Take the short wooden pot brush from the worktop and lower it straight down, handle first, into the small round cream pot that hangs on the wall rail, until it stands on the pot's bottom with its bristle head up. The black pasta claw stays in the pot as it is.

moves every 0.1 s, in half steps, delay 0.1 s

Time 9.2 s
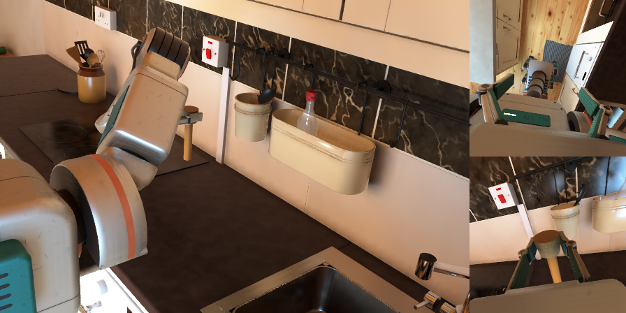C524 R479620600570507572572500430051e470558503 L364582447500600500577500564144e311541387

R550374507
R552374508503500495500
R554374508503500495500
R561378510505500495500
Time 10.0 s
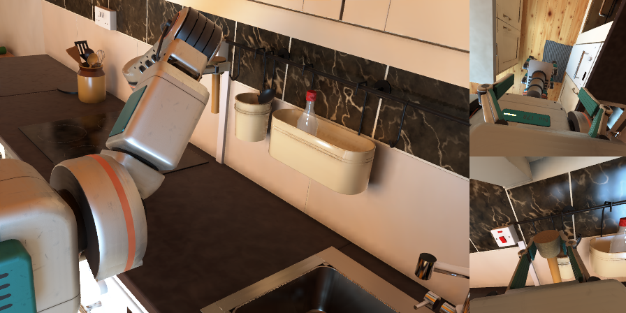C524 R498583604570502571571500430051e486547488 L364582447500600500577500564144e311541387

R551448513
R531472508
hold
hold
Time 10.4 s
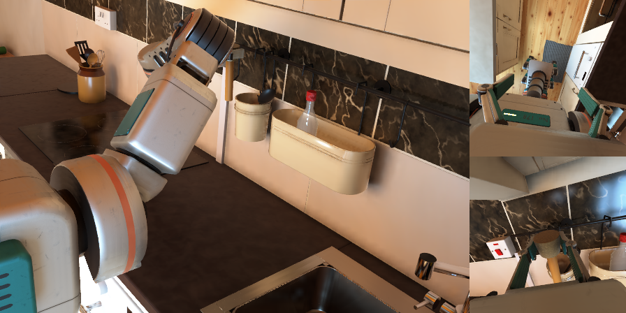C524 R504577605570501571571500430051e490547486 L364582447500600500577500564144e311541387

hold
hold
hold
R516500512
R532500524
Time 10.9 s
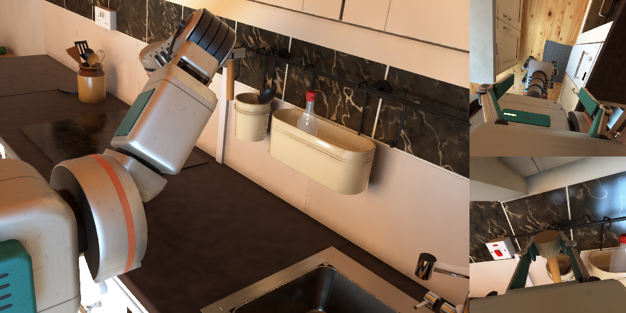C524 R505576605570500571571500430051e490547486 L364582447500600500577500564144e311541387

R550500538
R558500544
R552500539
R540500531
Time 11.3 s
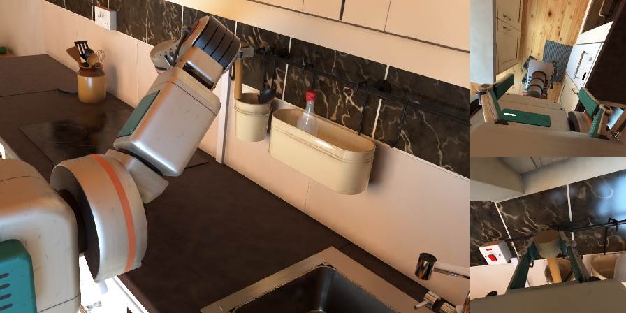C524 R513576612570501571571500430051e494551489 L364582447500600500577500564144e311541387

R529508523497498503500
R522518519492498508500
R517540516489498511500
R514562515489500511500
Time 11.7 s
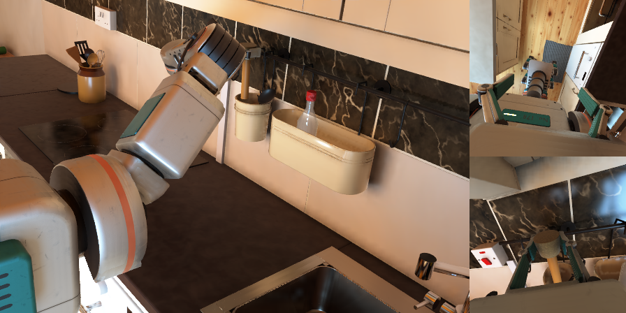C524 R517578615570504571572500430051e495554490 L364582447500600500577500564144e311541387

R509580510e492514517
R505590505e483512521
R501592502e483512521
R500588500e489520522
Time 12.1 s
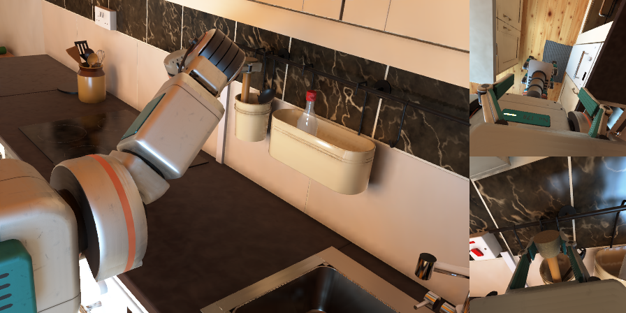C524 R518592616570509571572500430051e495557493 L364582447500600500577500564144e311541387

R500582500e485516521
R500572500e479512520
R500558500e480508518
R499548498e485510514
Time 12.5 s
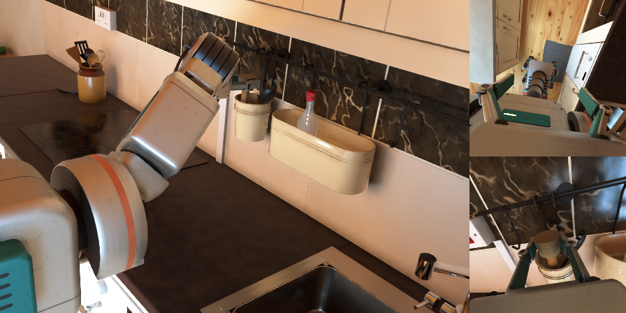C524 R518604616570509571572500430051e492559497 L364582447500600500577500564144e311541387

R499536498
R500528500
R500518500
R500512500
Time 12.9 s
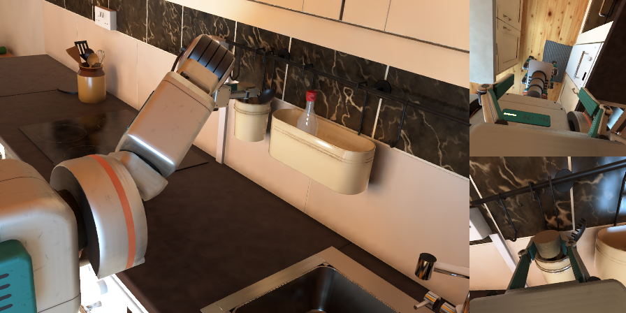C524 R518609616570509571571500430051e491561498 L364582447500600500577500564144e311541387

hold
R500504500
hold
hold
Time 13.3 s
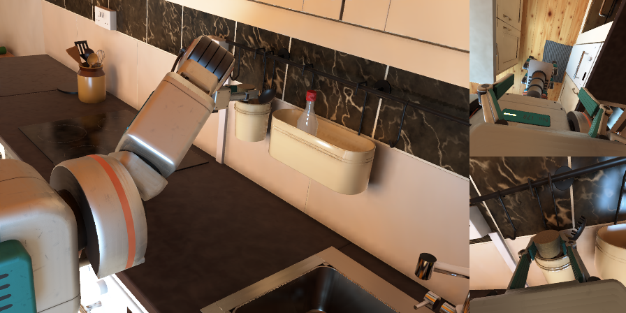C524 R518609616570509571572500430051e491561499 L364582447500600500577500564144e311541387

R500502500500500500513
hold
hold
hold
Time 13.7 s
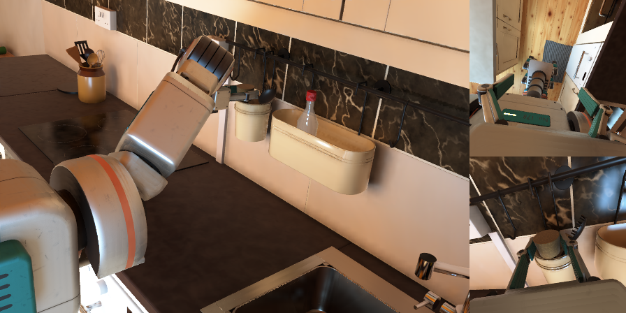C524 R518609616570509571572500430063e491561499 L364582447500600500577500564144e311541387

R498498499
R491496490
R478494479
R459490457
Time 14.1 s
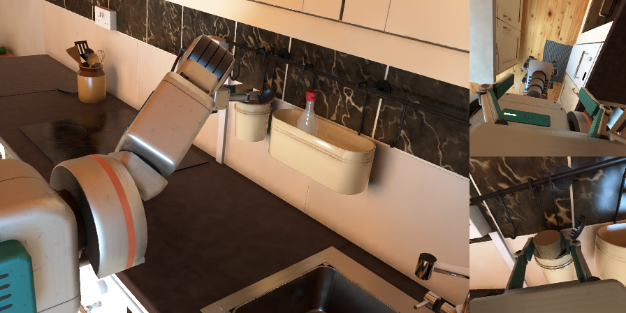C524 R517609615570509571572500430064e491560498 L364582447500600500577500564144e311541387

R439486438500500500521
R422482420
R413482410498500501540
R415482411498500501525e454438463
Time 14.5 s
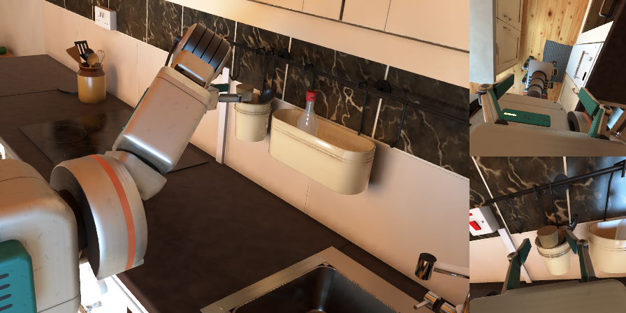C524 R508607606569509572572500431091e489555495 L364582447500600500577500564144e311541387

R427486423
R450490446500502500500
hold
hold
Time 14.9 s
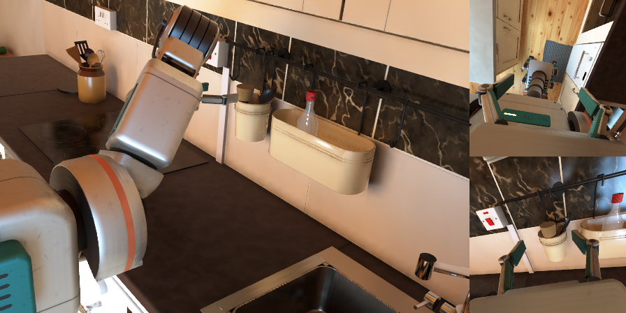C524 R497605594569510572572500431110e482546489 L364582447500600500577500564144e311541387

hold
hold
hold
hold
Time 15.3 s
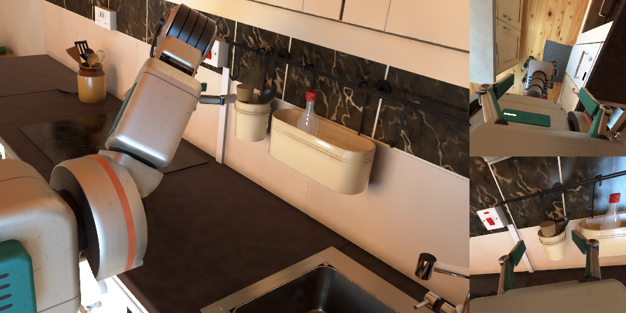C524 R497605594569510571572500430110e481545489 L364582447500600500577500564144e311541387

hold
hold
hold
hold
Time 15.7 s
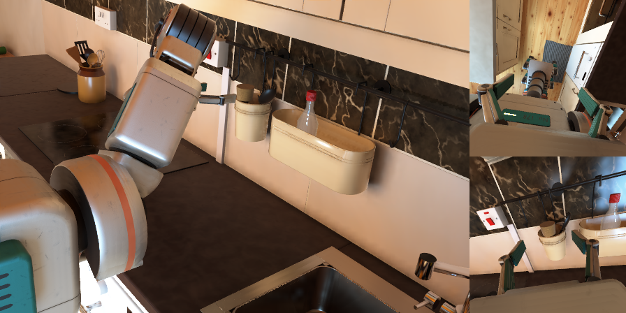C524 R497605594569510571572500430110e481545489 L364582447500600500577500564144e311541387

hold
hold
hold
hold
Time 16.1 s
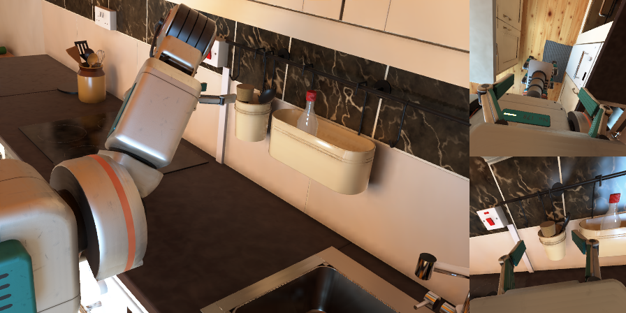C524 R497605594569510571572500430110e481545489 L364582447500600500577500564144e311541387

done
